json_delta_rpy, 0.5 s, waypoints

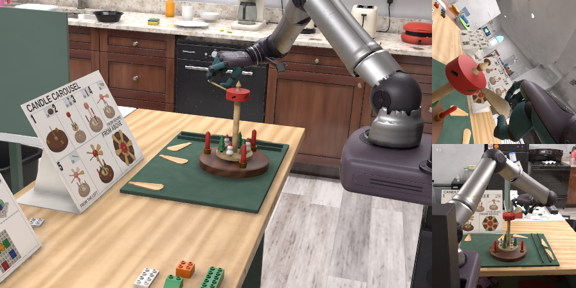R 604 -264 237, 56 20 -80, 43 76 49, 22, tips 17 21 107, 17 71 108, 7 45 63, -10 43 56, -22 42 51. Base. Camera -16 1450 689, 31 -89 -33, -94 -35 4

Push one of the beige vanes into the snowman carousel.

{"arm": {"position": {"x": -3.5, "y": 1.1, "z": 0.3}, "rotation": {"roll": -0.2, "pitch": 0.8, "yaw": 0.4}, "grip": 0.06, "thumb": {"thumb_x": -0.1, "thumb_y": 4.6, "thumb_z": -1.8}, "index": {"index_x": 0.8, "index_y": -6.5, "index_z": -2.1}, "middle": {"middle_x": 0.0, "middle_y": -0.7, "middle_z": 0.9}, "ring": {"ring_x": -0.1, "ring_y": 0.3, "ring_z": -0.2}, "little": {"little_x": 0.7, "little_y": -0.9, "little_z": 0.8}}, "base": {"forward": 0.5, "left": 0.0, "turn_left": 0.0}}
